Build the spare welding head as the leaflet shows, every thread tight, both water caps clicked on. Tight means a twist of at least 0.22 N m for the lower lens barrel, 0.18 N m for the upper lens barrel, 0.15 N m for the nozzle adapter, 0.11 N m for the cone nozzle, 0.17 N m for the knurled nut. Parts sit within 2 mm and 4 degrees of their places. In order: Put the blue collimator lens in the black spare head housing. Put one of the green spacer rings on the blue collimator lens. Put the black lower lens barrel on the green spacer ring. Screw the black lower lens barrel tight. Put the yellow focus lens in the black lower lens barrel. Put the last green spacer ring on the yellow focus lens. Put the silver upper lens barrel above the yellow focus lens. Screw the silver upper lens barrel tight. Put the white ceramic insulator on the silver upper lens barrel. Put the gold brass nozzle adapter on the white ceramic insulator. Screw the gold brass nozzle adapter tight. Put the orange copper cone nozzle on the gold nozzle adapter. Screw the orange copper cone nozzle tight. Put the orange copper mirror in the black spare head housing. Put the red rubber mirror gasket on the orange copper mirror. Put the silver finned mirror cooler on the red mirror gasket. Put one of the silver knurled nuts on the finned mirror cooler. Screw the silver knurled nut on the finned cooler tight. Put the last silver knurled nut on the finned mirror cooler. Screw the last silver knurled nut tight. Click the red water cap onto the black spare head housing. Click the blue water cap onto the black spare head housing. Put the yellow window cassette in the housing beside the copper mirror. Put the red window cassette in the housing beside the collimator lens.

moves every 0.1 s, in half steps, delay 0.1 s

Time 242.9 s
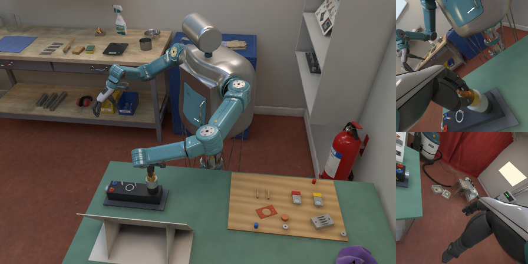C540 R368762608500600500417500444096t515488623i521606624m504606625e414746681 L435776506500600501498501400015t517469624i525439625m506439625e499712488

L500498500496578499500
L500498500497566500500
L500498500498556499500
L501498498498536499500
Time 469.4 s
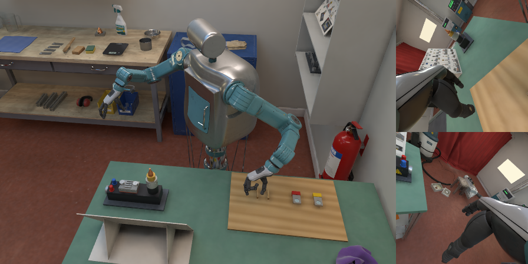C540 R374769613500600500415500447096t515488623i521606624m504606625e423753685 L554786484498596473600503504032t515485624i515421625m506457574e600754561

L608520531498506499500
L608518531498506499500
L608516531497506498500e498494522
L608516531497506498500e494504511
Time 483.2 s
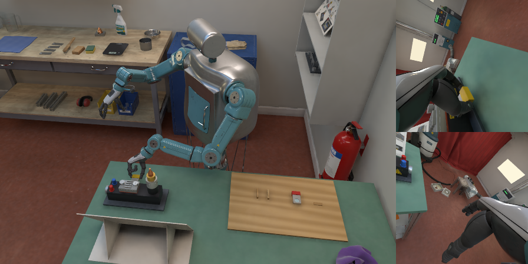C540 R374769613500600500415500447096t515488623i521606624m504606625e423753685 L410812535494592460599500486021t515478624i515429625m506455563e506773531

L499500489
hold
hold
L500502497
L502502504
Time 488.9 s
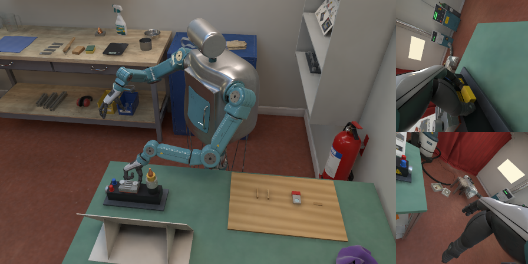C540 R374769613500600500415500447096t515488623i521606624m504606625e423753685 L408811521496591460599498487026t518483624i517430624m506455563e504770525

Lt497504500i497487501m500501508
Lt496503500i496486500m500501507
Lt496503500i496487500m500500505
Lt496502500i496489500
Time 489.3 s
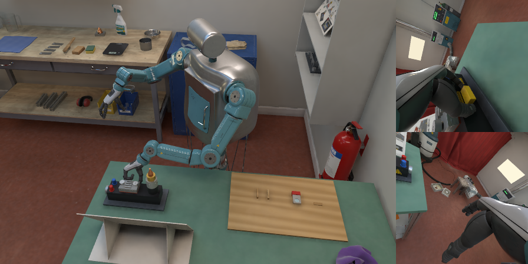C540 R374769613500600500415500447096t515488623i521606624m504606625e423753685 L408811522496591460599498487031t517485624i517423625m506457572e504770525

Lt496502500i496491500
Lt496502500i496492500m500500501
Lt495501500
L502486497
L507466511t498497500i499501500
L536462518t500491499i500511499m500500498
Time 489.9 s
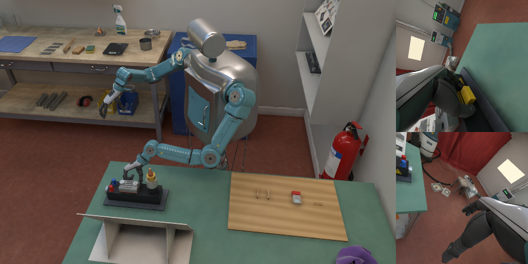C540 R374769613500600500415500447096t515488623i521606624m504606625e423753685 L408810522496591460599498487035t515486624i515416626m506457574e504770525

L578474520t502482498i502522498m500500497e560518475
L606482514t501502500i501502500m500500499e584520464
L613486507m500500502
L612488499501500498500
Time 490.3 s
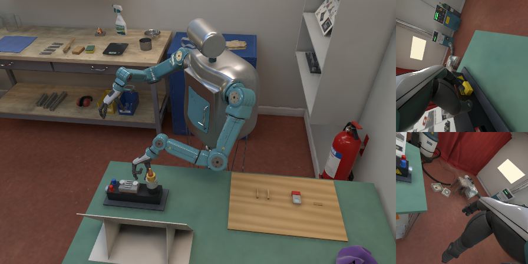C540 R374769613500600500415500447096t515488623i521606624m504606625e423753685 L422804525496591459599498487016t515475623i515431625m506457572e515773521

L610488489
L608490475
L606494461
L602498453501500498500
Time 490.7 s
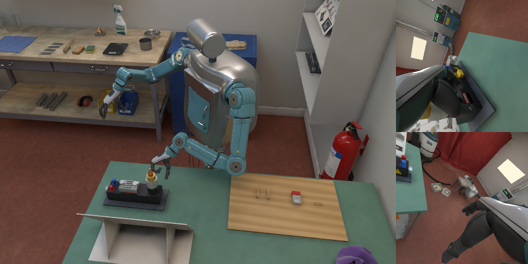C540 R374769613500600500415500447096t515488623i521606624m504606625e423753685 L445801523496591459599499487031t515485624i515422625m506457574e536774515

L601502449
L599504448501498498500
L599506448
L599506448
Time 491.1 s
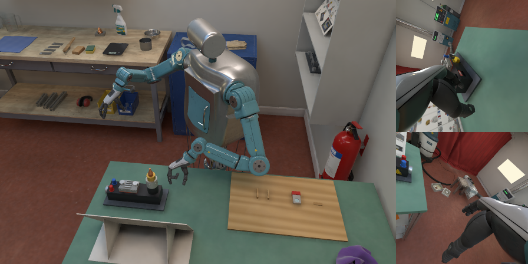C540 R374769613500600500415500447096t515488623i521606624m504606625e423753685 L467801512496592460599498487031t515485624i515422625m506457574e560765506

L599508448
L586506455
L565504465502500501500e539386462
L555504469e513384457
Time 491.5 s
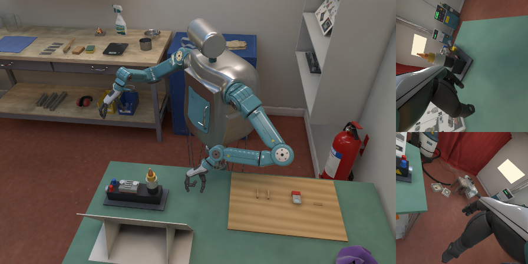C540 R374769613500600500415500447096t515488623i521606624m504606625e423753685 L487802502497592460599498488031t515485624i515422625m506457574e580742498

L551506474e482376448
L545504482e441366436
Re500502500 L544502483501500498500e429378448
L543500480501500498500e450408474
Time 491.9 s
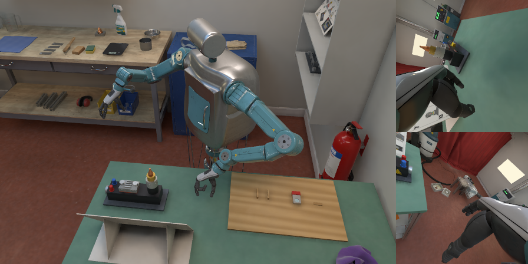C540 R375769613500600500415500447096t515488623i521606624m504606625e423753685 L498803496496592461599499487031t515485624i515422625m506457574e577715487

L546498477
L555498482
L576494478
L596488478
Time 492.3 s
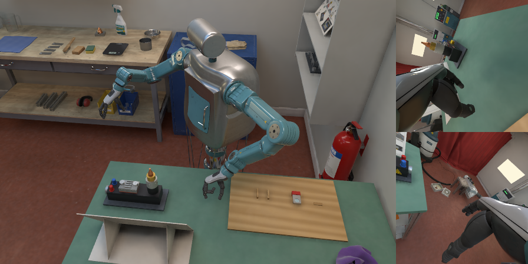C540 R374769613500600500415500447096t515488623i521606624m504606625e423753685 L508803492496592461599499487031t515485624i515422625m506457574e569699483

L608480485
L611474498503500500500e491438515
L607468509e485446513
L600462522e481454511
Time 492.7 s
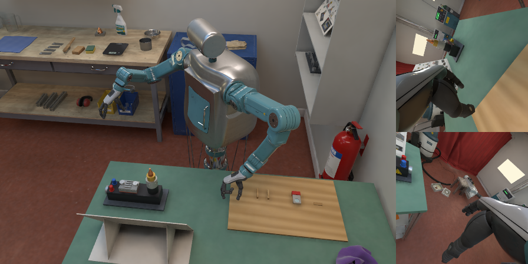C540 R374769613500600500415500447096t515488623i521606624m504606625e423753685 L529799489496592461599499487031t515485624i515422625m506457574e568685486

L594454532
L593454540
L594462542502500501500e491494498
L598474541e499518489
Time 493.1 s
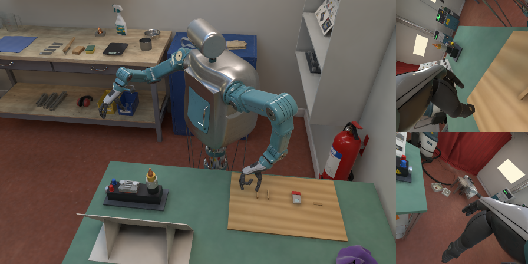C540 R374769613500600500415500447096t515488623i521606624m504606625e422753685 L550789495496592462599499487031t515485624i515422625m506457574e565676489

L603488537503500500500
L605504534
L606520529
L604530525
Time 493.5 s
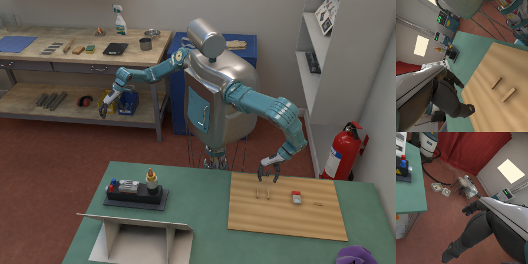C540 R374769613500600500415500447096t515488623i521606624m504606625e423753685 L571786503495593464599500487031t515485624i515422625m506457574e568683487

L602540519
L597548515
L594556512500500500500
L587556509
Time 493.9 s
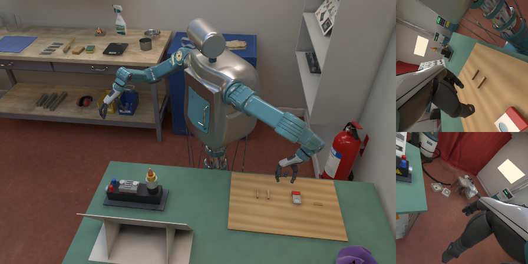C540 R374769613500600500415500447096t515488623i521606624m504606625e423753685 L593794507495593464599500487031t515485624i515422625m506457574e579701488

L566546506
L543532503500498497500
L520518500
hold
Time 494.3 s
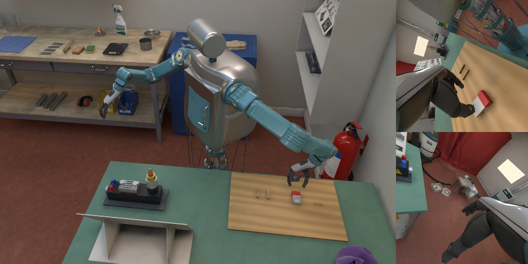C540 R374769613500600500415500447096t515488623i521606624m504606625e423753685 L608804509494593464599501486031t515485624i515422625m506457574e586716493

hold
hold
hold
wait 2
L502520501i500499500
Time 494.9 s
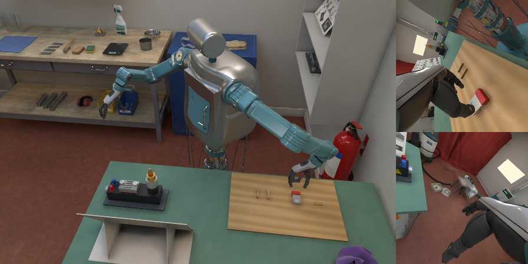C540 R374769613500600500415500447096t515488623i521606624m504606625e423753685 L608804509495593464599500487031t515485624i515422625m506457574e586716493

L502540501500502500500
L502552501
L500550500
L500538500
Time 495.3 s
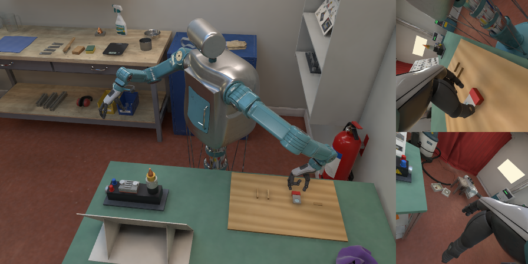C540 R374769613500600500415500447096t515488623i521606624m504606625e423753685 L609811509495593464599500486032t515486624i515421625m506457574e587721495

L500524500
L500512500
hold
hold
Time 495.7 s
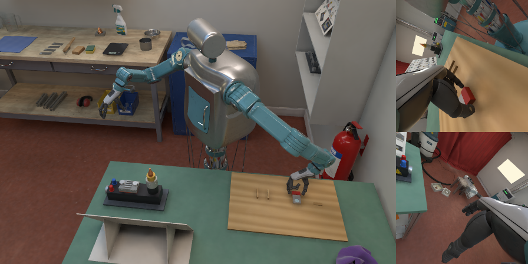C540 R374769613500600500415500447096t515488623i521606624m504606625e423753685 L609817509495593464599500486032t515486624i515421625m506457574e588725497

hold
L500502500t500495500i500505500
hold
L501502498t500495500i500505500
L501502498t500496500i500505500
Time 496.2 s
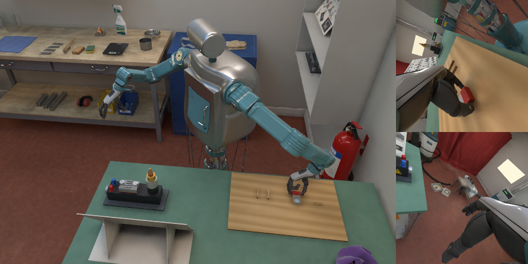C540 R374769613500600500415500447096t515488623i521606624m504606625e423753685 L609818509495593464599500486026t515482624i515425625m506457574e588725497

L500504500t500496500i500505500
Li500502500
L500504500t500496499i500505499
L498500496t501487497i501514496m500500497
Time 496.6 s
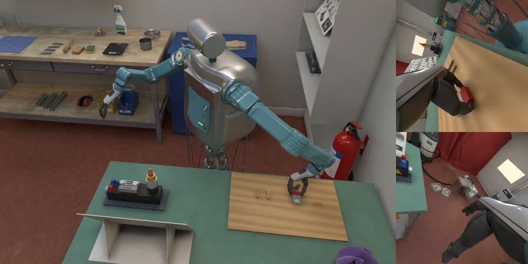C540 R374769613500600500415500447096t515488623i521606624m504606625e423753685 L609818509495593464599500486023t515480624i515427626m506457574e588726497

L487480490t502477494i503524493
L475458483t502475493i503525492m500500497
L448444472t502474493m500500497
L423442465m500500497
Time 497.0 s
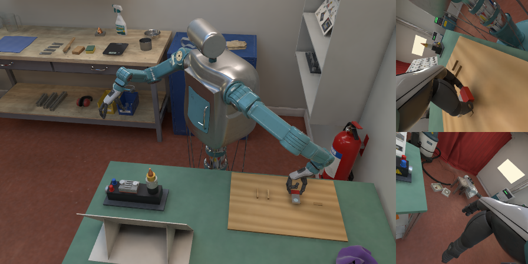C540 R374769613500600500415500447096t515488623i521606624m504606625e423753685 L605812506495593464599499486020t515479624i515430625m506457571e587721494

L406452468m500500497
L396468477499500502500m500500497
L391490491
L389508502m500500497
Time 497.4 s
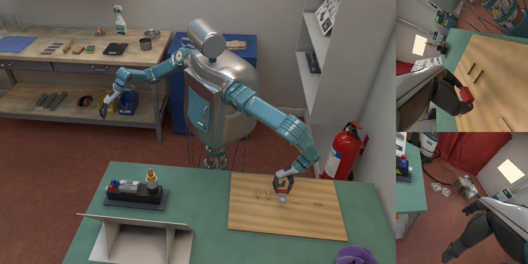C540 R374769613500600500415500447096t515488623i521606624m504606625e423753685 L585804500496593463599499487020t515478624i514430625m507457567e579702488

L390520511
L391524514499502502500m500500497
L389520512
L387516511
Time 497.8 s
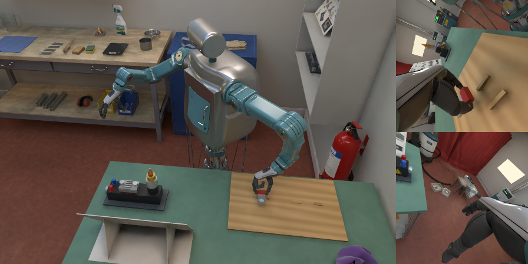C540 R374769613500600500415500447096t515488623i521606624m504606625e423753685 L561808503495593463599499486020t515478624i514430625m507457564e577698488

L387512508m500499499
L388510507
L387506506499500502500
L388504504
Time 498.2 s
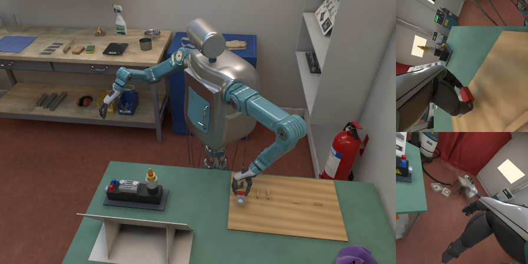C540 R374769613500600500415500447096t515488623i521606624m504606625e423753685 L537811504495593462599499486021t515478624i514430625m507456563e578701487

L388502504
L386502503
L387500506
L388498507
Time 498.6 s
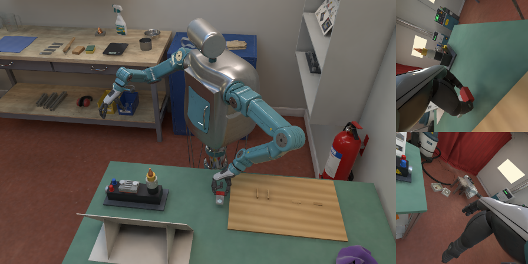C540 R374769613500600500415500447096t515488623i521606624m504606625e423753685 L512812505495592462599500486021t515478624i514430625m507456563e578712487

L387494511
L389492515
L392488522497500500500
L392484528e428588505
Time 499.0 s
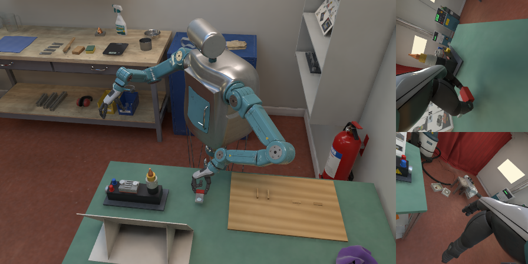C540 R374769613500600500415500447096t515488623i521606624m504606625e423753685 L489810508495592462599500486021t515478624i514430625m507456563e573731488

L396478539
L400472547
L412464558
L420460567
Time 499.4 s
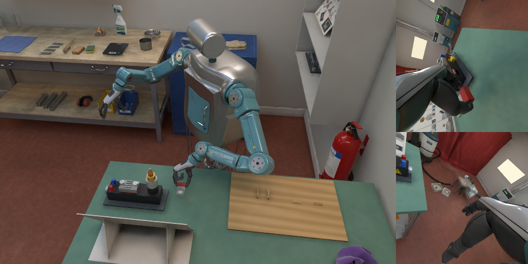C540 R374769613500600500415500447096t515488623i521606624m504606625e422753685 L467805516495592461599500486021t515478624i514430625m507456563e556749490

L420468570
L419484569497502500500
L420518554t501474493m500499500e410538547
L425548535499500502500e434528542
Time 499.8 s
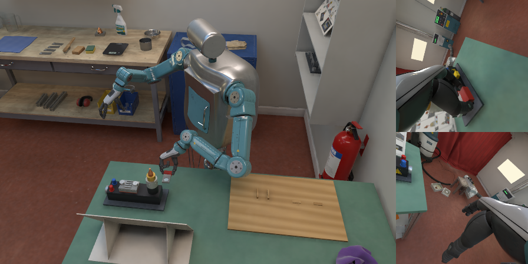C540 R374769613500600500415500447096t515488623i521606624m504606625e422753685 L449800531495592460599500485021t515478624i514430625m507456563e534761498

L445558515
L469550501
L488530496
L497512498
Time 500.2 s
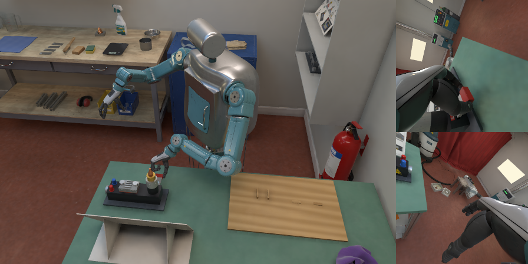C540 R374769613500600500415500447096t515488623i521606624m504606625e422753685 L439811534495591460599499486021t514478624i514430625m507455563e524766505

hold
hold
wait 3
L501496493
L500494487
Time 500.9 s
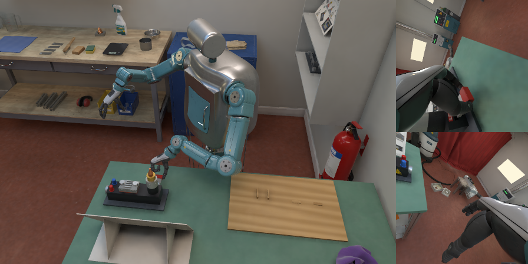C540 R374769613500600500415500447096t515488623i521606624m504606625e423753685 L439812534494591460599500486021t514478624i514430625m507455563e525766506

L498496486
L499498489
L499500489
L499500489
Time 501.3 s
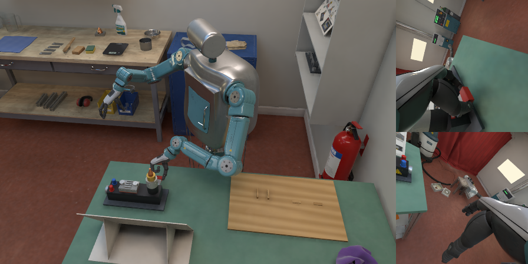C540 R374769613500600500415500447096t515488623i521606624m504606625e423753685 L439811531494591460599500486021t514478624i514430625m507455563e525765504

hold
hold
hold
L500500500
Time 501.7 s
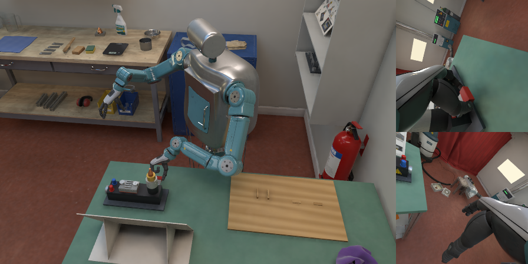C540 R374769613500600500415500447096t515488623i521606624m504606625e423753685 L439811531494592460599500485021t515478624i514430625m507455563e525765504

L501500508
L502502514t500474493i505525493
L503500515
L503500510
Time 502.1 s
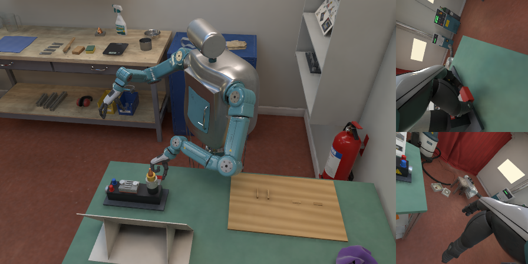C540 R374769613500600500415500447096t515488623i521606624m504606625e422753685 L439811532494591460599500486021t514478624i516429625m507455563e525766505

hold
L499500502
Lt505475493i500525492
hold
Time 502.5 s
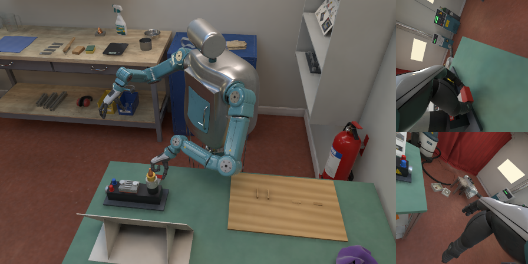C540 R374769613500600500415500447096t515488623i521606624m504606625e423753685 L439811533494591460599500486021t511478624i518429626m507455563e525766505

hold
Lt506475493
hold
hold
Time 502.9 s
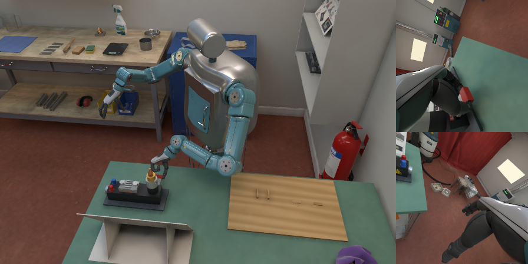C540 R374769613500600500415500447096t515488623i521606624m504606625e423753685 L439811533494591460599500486021t514478624i514430625m507455563e525766505

hold
hold
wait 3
Lt501474492
hold
